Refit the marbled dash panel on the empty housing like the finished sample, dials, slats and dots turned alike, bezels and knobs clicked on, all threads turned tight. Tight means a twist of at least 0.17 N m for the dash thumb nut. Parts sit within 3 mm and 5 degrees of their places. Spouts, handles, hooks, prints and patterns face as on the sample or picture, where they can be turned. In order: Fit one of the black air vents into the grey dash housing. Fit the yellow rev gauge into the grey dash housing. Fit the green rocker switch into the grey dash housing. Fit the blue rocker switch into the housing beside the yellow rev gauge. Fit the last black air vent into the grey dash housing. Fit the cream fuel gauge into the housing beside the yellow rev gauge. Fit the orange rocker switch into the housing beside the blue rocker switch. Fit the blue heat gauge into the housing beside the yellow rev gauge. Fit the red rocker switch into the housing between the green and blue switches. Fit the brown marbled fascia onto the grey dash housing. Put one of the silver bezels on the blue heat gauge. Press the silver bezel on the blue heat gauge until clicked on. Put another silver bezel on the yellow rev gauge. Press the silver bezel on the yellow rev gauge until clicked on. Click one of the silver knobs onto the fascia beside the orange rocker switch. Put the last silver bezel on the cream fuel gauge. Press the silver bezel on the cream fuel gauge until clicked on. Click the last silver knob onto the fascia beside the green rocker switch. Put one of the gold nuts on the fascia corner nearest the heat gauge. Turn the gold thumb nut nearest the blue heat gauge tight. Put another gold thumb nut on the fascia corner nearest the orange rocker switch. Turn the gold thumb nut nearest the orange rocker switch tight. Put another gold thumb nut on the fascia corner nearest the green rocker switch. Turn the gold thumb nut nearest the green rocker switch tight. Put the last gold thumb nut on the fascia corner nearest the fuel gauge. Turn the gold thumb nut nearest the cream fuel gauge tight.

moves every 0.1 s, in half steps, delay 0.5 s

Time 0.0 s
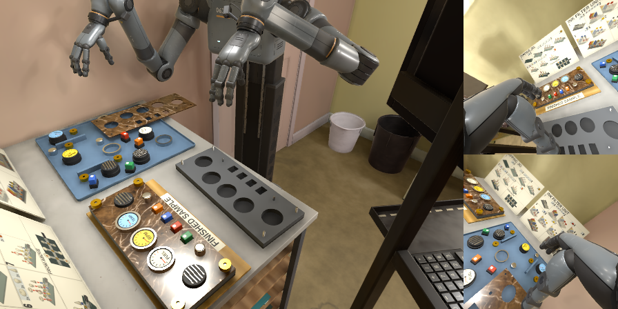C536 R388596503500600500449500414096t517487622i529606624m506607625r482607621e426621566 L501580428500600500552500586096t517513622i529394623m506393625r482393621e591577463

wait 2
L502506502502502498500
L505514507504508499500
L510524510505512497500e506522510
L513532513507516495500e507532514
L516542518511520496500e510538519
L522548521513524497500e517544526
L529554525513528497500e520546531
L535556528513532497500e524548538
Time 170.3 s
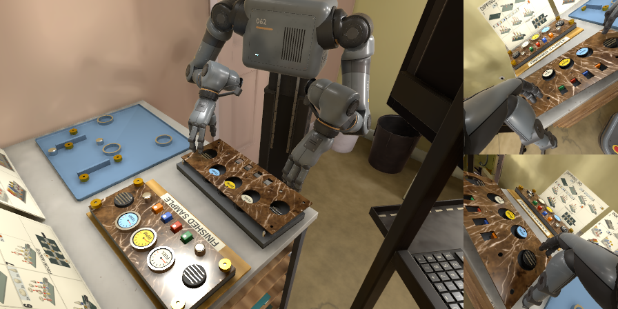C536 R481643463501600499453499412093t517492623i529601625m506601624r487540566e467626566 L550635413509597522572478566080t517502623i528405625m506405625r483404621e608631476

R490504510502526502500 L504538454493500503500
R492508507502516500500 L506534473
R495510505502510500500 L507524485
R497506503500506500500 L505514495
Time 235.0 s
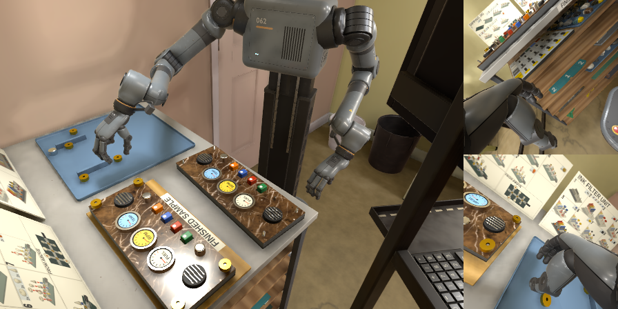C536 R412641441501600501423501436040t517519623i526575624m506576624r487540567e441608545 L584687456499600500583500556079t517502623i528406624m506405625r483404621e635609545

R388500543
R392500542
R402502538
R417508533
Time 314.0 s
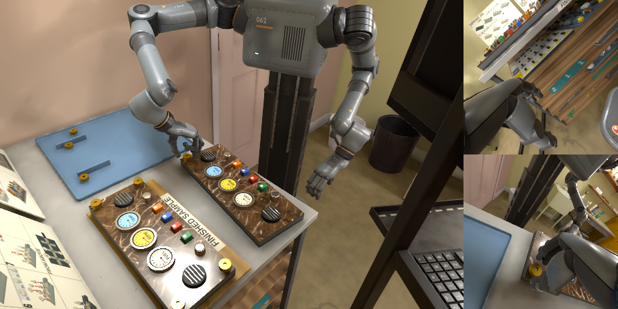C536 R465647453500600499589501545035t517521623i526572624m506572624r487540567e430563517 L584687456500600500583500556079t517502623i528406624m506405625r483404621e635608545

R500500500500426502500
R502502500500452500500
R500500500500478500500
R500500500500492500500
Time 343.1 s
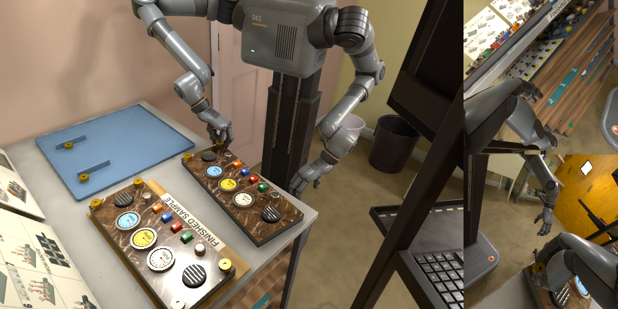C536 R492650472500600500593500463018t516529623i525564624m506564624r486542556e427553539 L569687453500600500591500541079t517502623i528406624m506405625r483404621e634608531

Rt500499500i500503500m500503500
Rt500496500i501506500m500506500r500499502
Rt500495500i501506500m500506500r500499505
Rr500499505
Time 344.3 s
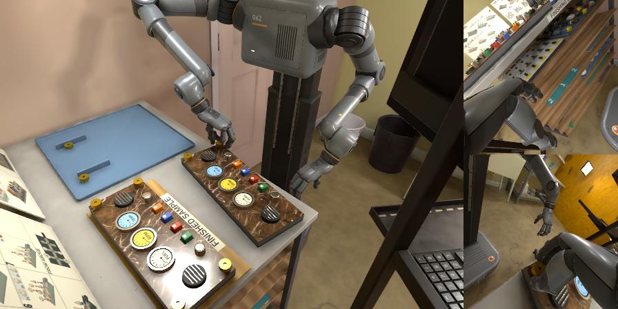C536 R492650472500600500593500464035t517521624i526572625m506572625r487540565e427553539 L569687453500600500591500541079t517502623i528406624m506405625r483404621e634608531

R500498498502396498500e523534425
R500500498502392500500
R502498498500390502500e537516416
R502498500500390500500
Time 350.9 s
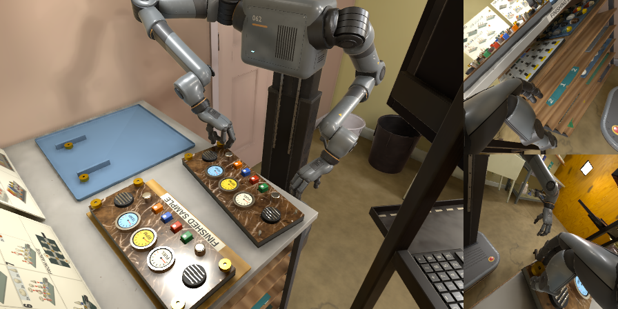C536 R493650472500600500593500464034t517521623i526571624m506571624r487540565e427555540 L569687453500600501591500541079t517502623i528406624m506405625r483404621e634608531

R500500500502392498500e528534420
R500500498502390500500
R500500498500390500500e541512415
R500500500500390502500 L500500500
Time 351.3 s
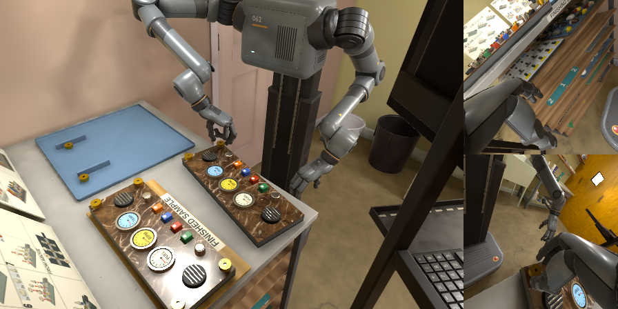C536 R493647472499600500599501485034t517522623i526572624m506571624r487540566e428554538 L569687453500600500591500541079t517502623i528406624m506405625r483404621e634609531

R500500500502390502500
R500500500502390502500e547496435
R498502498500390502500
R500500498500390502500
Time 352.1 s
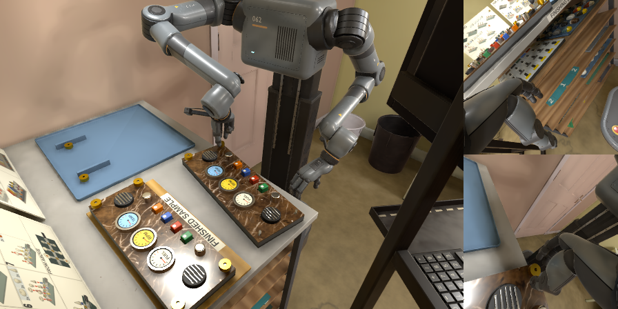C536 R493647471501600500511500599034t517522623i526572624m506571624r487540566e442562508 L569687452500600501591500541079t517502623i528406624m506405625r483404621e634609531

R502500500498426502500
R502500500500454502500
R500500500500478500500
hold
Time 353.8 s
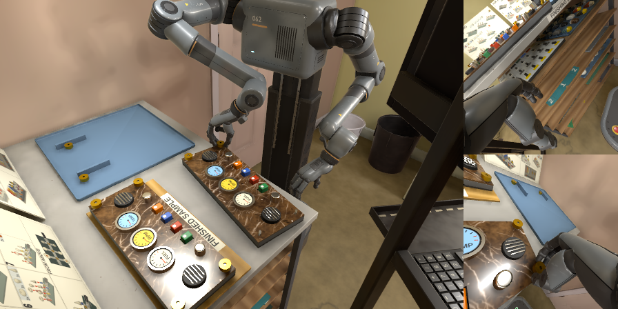C536 R493650471500600500407500536022t517529623i525567624m506568624r487540566e451557499 L569687453500600500591500541079t517502623i528406624m506405625r483404621e634609531

R500500500500582500500
R500500502500600500500t502520493m500489496r500501497e487526513
R500500502500608498500t503523492i499489497m500487496
R500500502500608498500t503526490i499487496m500486495e471516530
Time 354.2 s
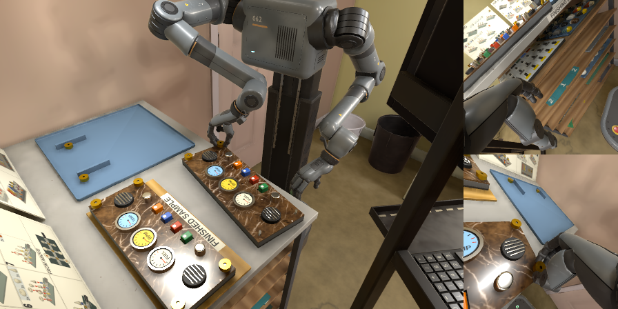C536 R493651471500600500409500542018t517531623i525565624m506566624r487540562e451557499 L569687453500600501591500541079t517502623i528406624m506405625r483404621e634609531

R500500502500608498500t503527489m500485494r500501499
R502500502500610500500e461510547
R502500500500610500500r500501499
R502500500500608498500e455498564
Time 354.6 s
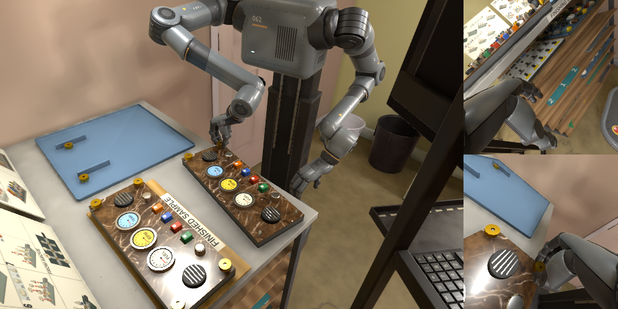C536 R493651471500600500447500585018t517531623i525565624m506566624r487541559e449562501 L569687452500600501591500541079t517502623i528406624m506405625r483404621e634609531

R502500500500608498500
R504500499500608500500e458488577 L502500500
R504500499500608500500
R505500497498606500500e470478577
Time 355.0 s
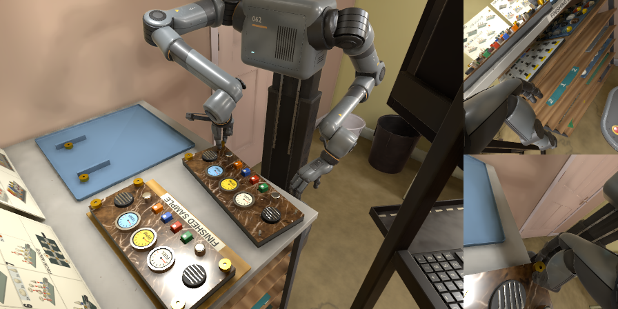C536 R493651471500600500526500597018t517531623i525565624m506566624r487542557e442565509 L569687452500600501591500541079t517502623i528406624m506405625r483404621e634609531

R503500497498598500500
R503500497498588500500e487466550
R501500494498576500500
R501500494498562498500
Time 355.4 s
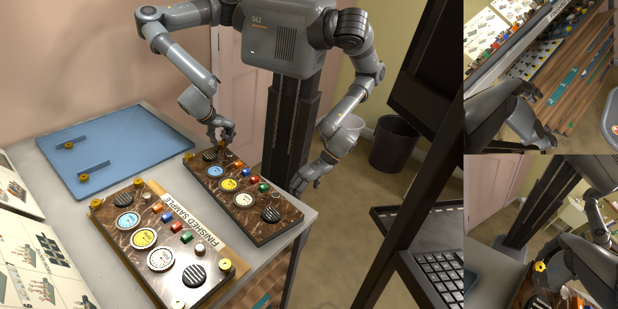C536 R493651472500600500588500547018t517531623i525565624m506566624r486542556e432564524 L569687453500600500591500541079t517502623i528406624m506405625r483404621e634609531

R503500495498544498500
R503500497500522498500t503524491i499488496m500488495r500501500
R501500496500508500500t503527489i499487495m500486494
R501500496
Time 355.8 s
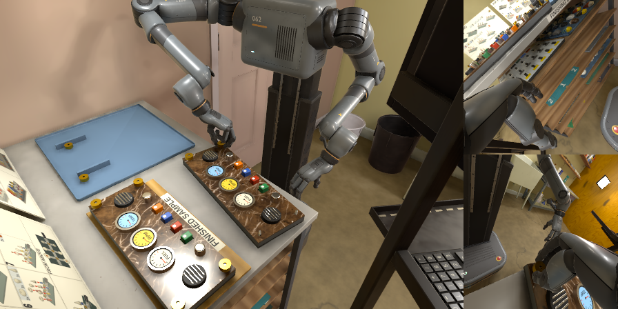C536 R493651472499600500597501476018t517531623i525565624m506565624r486542556e427558539 L569687453500600500591500541079t517502623i528406624m506405625r483404621e635609531

hold
hold
Rt502517495i499492498m500492497
Rt500503500i500499500m500498500
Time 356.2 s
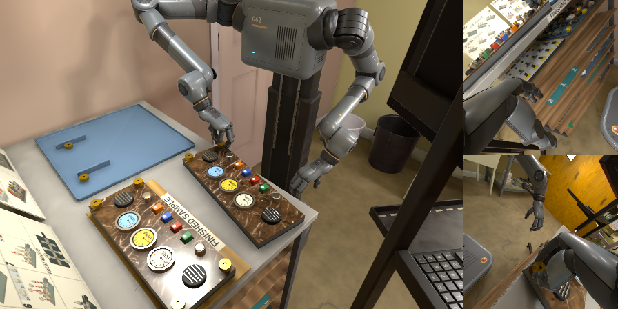C536 R493651472500600500584500446018t517531623i525565624m506565624r486543556e426557544 L569687453500600500591500541079t517502623i528406624m506405625r483404621e635609531

Rt500499500i500501500m500501500
R500500498t500499500i500501500m500502500
Rt500499499i500502499
Rt500499500i500503500m500503500
Rt500494500i501506500m500505500r500499503
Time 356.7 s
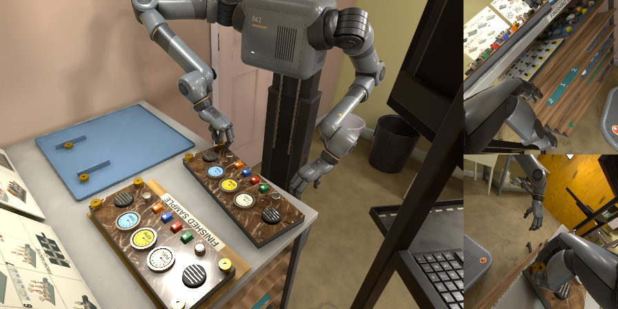C536 R493651472500600500583500445018t517530623i525565624m506565624r486543556e426558545 L569687453500600500591500541079t517502623i528406624m506405625r483404621e635609531

Rt500493500m500504500r500498506
Rt500495500i500503501r500497506
Rt500499500r500498506
R500498500r500499505
R500494500
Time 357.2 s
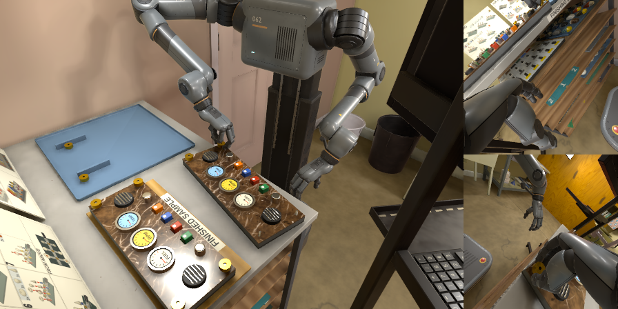C536 R494651471500600500584500445024t517527623i525567624m506568624r486543556e426558545 L569687453500600500591500541079t517502623i528406624m506405625r483404621e635609531

R500486500500496500500
R500482500500486500500
R500482500500472500500
R498492500502452502500e503504476
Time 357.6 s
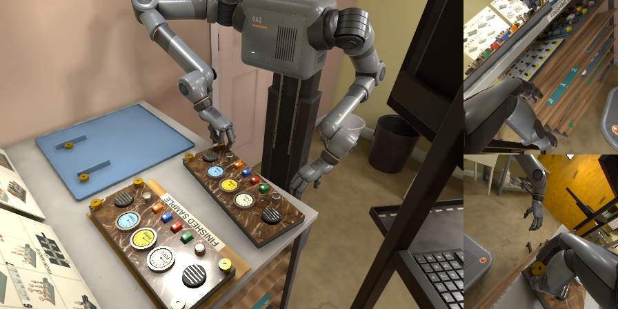C536 R494651471500600500584500445035t517521623i526572625m506572624r487540563e426558545 L569687453500600501591500541079t517502623i528406624m506405625r483404621e635609531

R498498500502436502500
R500500500500424498500 L498500500
R500498500500410498500
R502498500500400500500
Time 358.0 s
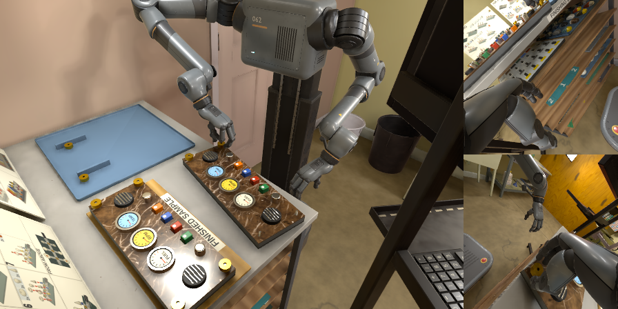C536 R493648471500600500586500449034t517522623i526572625m506572624r487540566e426555544 L569687453500600500591500541079t517502623i528406624m506405625r483404621e635609531

R502500500502398500500e530520419
R500502500502398502500
R498500498500396502500
R498500498500396502500e543502428
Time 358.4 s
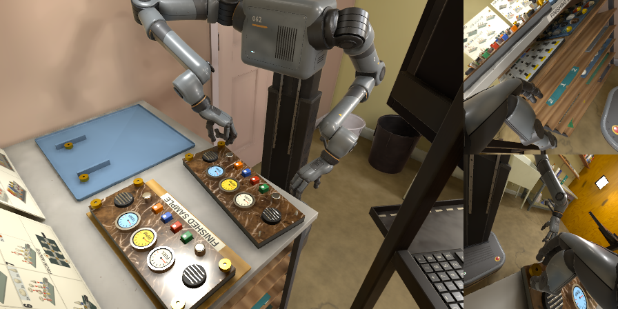C536 R493647471500600500600500490034t517522623i526572625m506572624r487540566e428558538 L569687453500600500591500541079t517502623i528406624m506405625r483404621e634609531

R498502500500398502500
R498502500499398504500e547482437
R500502500499398504500
R500500500499396504500e536482459
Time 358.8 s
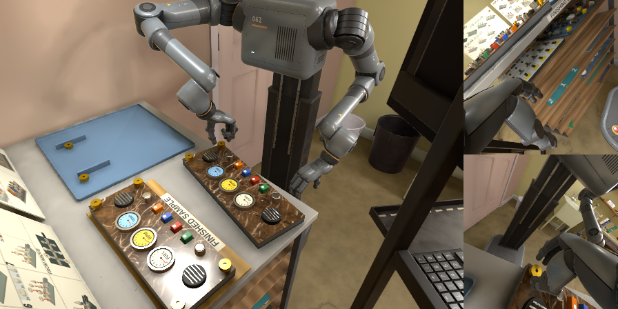C536 R493647472501600500580500560034t517522623i526572625m506572624r487540566e433563522 L569687453500600500591500541079t517502623i528406624m506405625r483404621e634609531

R500500500500396502500
R498500500500398502500e526478475
R500500500498398502500
R500500500498408502500
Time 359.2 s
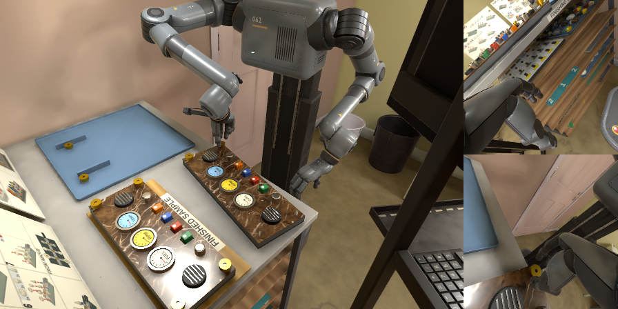C536 R493647471501600500516500599034t517522623i526572625m506572624r487540566e442563508 L569687453500600500591500541079t517502623i528406624m506405625r483404621e634609531

R502500500500428500500
R502500500500452500500
R500500500498476500500
R500500500498492500500
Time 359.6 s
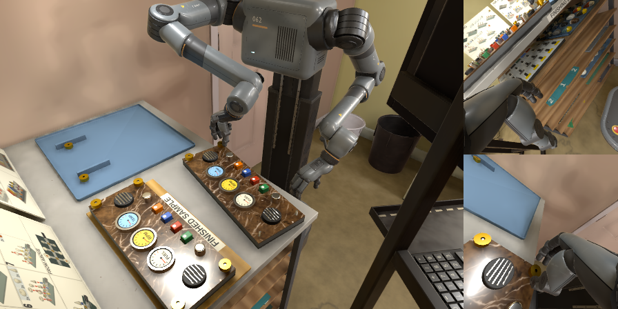C536 R493647471501600501443500582034t517522623i526572625m506572624r487540566e449559501 L569687453500600501591500541079t517502623i528406624m506405625r483404621e634609531

R500500500500498500500
hold
hold
R503514497t500504500i499494500m500495500
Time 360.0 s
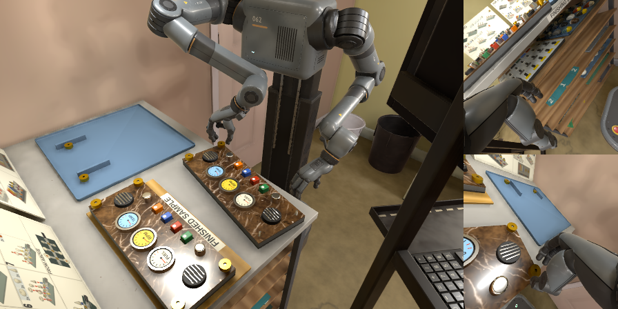C536 R493647471500600501408500540034t517522623i526572625m506572624r487540566e450555499 L569687453500600500591500541079t517502623i528406624m506405625r483404621e634609531

R505526495t500510500m500490500
R503520497t500510500i499494499m500493500
R500508498t500503500i499494500m500498500
Rt500502499i500497499m500497499
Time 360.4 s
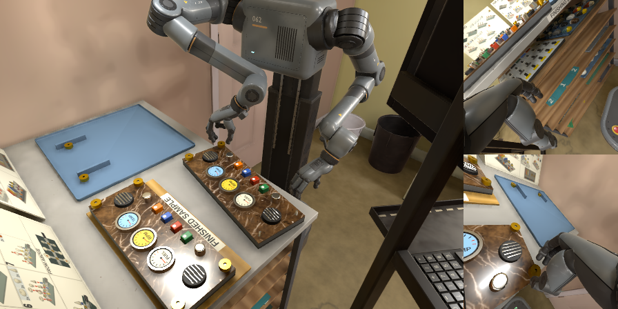C536 R493647471500600500407500536034t517522623i526572625m506572624r487540566e450555500 L569687453500600501591500541079t517502623i528406624m506405625r483404621e634609531

R500502500500502500500t502515495i499492497m500491496r500500498
R502502500500508500500t503527490i499487495m500486494r500500497
R502500498500518500500i499487496m500486494
R502500500500536500500t502519494i499491498m500489497r500500497
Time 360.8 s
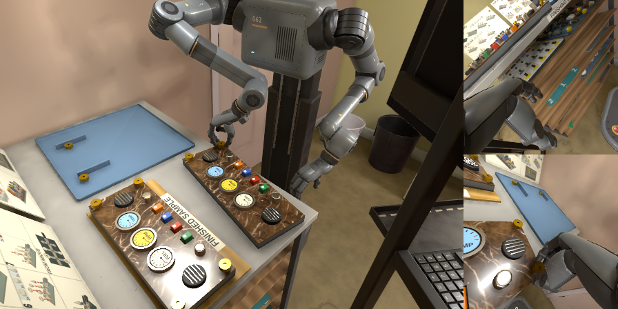C536 R493650471500600500407500536021t517528624i525567625m506566625r487540566e451557498 L569687453500600501591500541079t517502623i528406624m506405625r483404621e634609531

R500500500500558500500t502521492i499489497m500487495r500500497
R500500500500582500500t503525491i499487496m500486494e495518505
R500502500500600498500t503528489i499485495m500484493r500500497
R502502502500608498500
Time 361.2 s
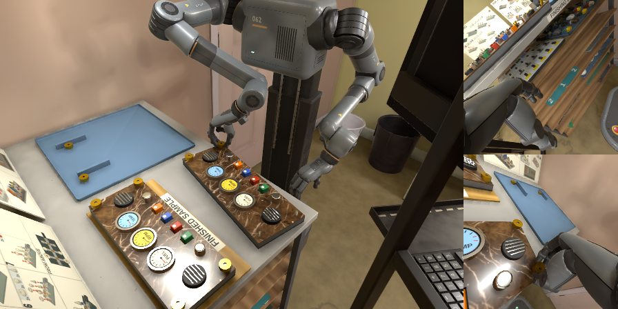C536 R493651471500600500408500538018t517530623i525564624m506565624r487540565e451558498 L569687453500600500591500541079t517502623i528406624m506405625r483404621e634609531

R502500502500610498500t503527489r500501497e471520530
R502500500500610500500i499486495
R502502500500610500500e459510548
R502500500498610498500r500501499
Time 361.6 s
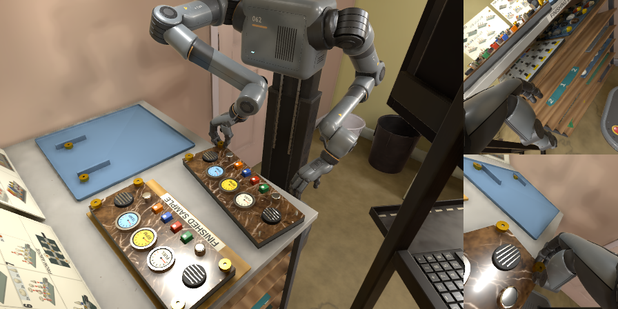C536 R493650470500600500431500572018t517530623i525564624m506565624r487540561e451561499 L569687453500600500591500541079t517502623i528406624m506405625r483404621e634609531

R502500500498610498500e453498565
R502500498500608500500
R503500497500608500500t503526490i499487496m500486494r500501499e459490575
R503500497498610500500 L502500498
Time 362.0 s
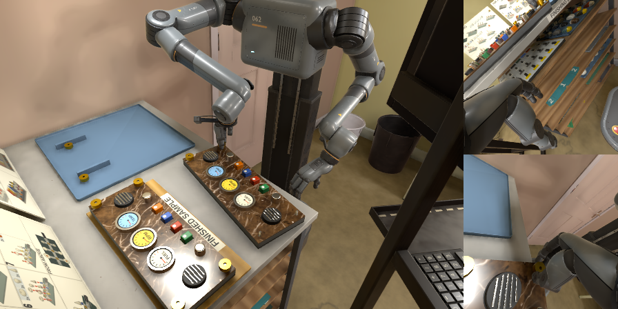C536 R493651471500600500505500600018t517530623i525564624m506565624r487541558e445565505 L569687453500600500591500541079t517502623i528406624m506405625r483404621e634609531

R501502496498608500500e468476579
R500502498498598500500
R499502496498588500500
R499502496500576500500t502525491e492472537
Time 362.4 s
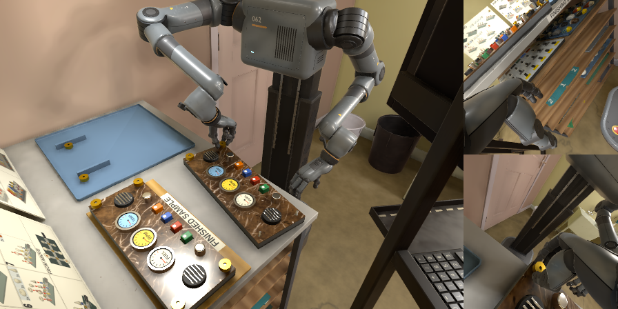C536 R494651471500600500576500565018t517530623i525564624m506565624r487542557e435565519 L569687453500600500591500541079t517502623i528406624m506405625r483404621e634609531

R499500496500562500500
R499500496498544500500
R501500496498522498500
Rt502525490i499489496m500488495
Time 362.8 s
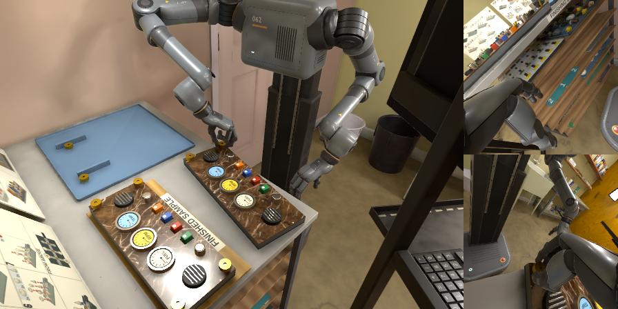C536 R494651471499600500600501492018t517530623i525564624m506565624r486543556e428560535 L569687453500600500591500541079t517502623i528406624m506405625r483404621e635609531

hold
hold
Rt501515495i500493498m500492497
Rt500503500i500499500m500499500
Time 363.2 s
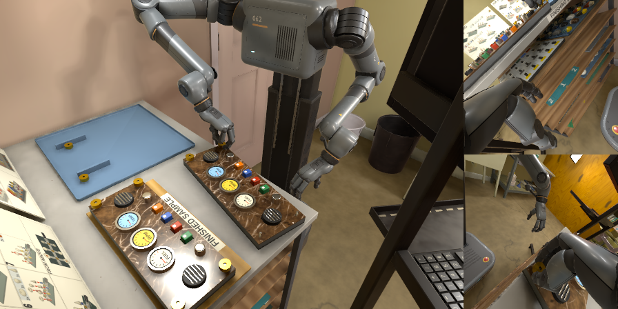C536 R494651471500600500585501448018t517530623i525564624m506564624r486543556e427557543 L569687453500600500591500541079t517502623i528406624m506405625r483404621e634609531

R500500498t500499500i500501500m500501500
R500500498500500502500t500499500i500502500m500502500
Rt500499500i500502500m500502500
Rt500499500i500503500m500503500
